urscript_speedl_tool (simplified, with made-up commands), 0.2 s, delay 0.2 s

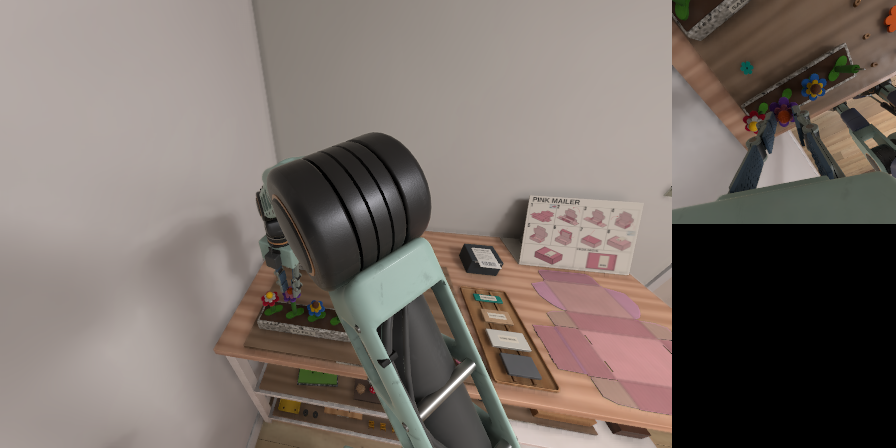R -133 526 424, 0 100 0, 91 0 -41, 30. Base. Camera 719, 0 58 82, 100 0 0

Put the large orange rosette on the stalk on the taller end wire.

speedl(in_tool([0.017, 0.049, -0.078, 0.00, 0.00, -0.08]), a=5)
rq_move(199)
set_base([0.000, 0.000, 0.00])
